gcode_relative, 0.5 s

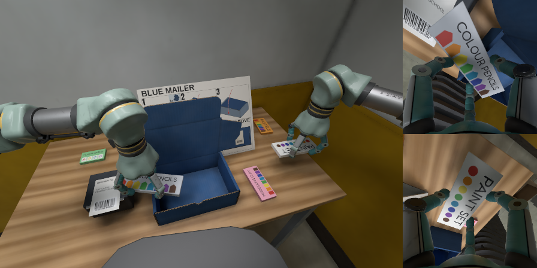R 477 -393 887, 0 0 -100, -100 -9 0, 72, tips 0 -50 147, 35 21 146, -35 21 146. L 384 105 903, 0 1 -100, 97 -23 0, 72, tips 0 49 147, 35 -22 146, -36 -21 146. Base. Camera 109 -11 1325, 74 -9 -67, -12 -99 0

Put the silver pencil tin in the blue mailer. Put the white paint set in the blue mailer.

T1 G91 G1 X0.0 Y-0.4 Z-0.1 A0.0 B0.0 C0.0 S56.4
T2 G91 G1 X14.4 Y-94.8 Z-29.5 A-0.4 B0.0 C16.0 S56.9
